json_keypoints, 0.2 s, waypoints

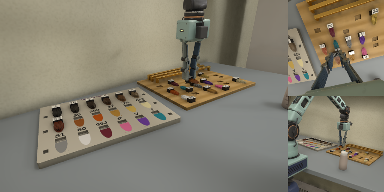R 553 -116 84, 2 -1 -100, -15 -99 1, 23. Base. Camera 156 405 275, 73 -56 -40, -62 -78 -4
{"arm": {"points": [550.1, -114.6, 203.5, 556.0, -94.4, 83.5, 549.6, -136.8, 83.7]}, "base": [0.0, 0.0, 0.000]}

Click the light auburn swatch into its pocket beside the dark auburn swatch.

{"arm": {"points": [553.9, -63.5, 203.6, 557.5, -53.5, 83.6, 554.4, -73.4, 83.5]}}
